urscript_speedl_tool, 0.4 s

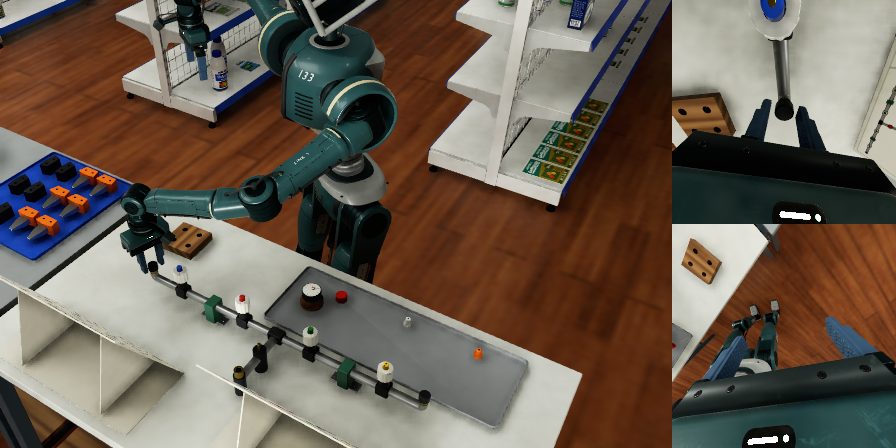R -381 901 1747, 0 100 0, -44 0 90, 110. L -453 1197 1255, 0 100 1, -74 1 -67, 36. Base. Camera 2127, 1 65 76, 100 -1 0

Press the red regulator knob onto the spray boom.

speedl(in_tool([0.000, 0.000, 0.000, 0.00, 0.00, 0.00]), a=5) # right
rq_move(0) # right
speedl(in_tool([0.034, -0.023, -0.129, 0.00, 0.00, 0.00]), a=5) # left
rq_move(159) # left
set_base([0.000, 0.000, 0.000])
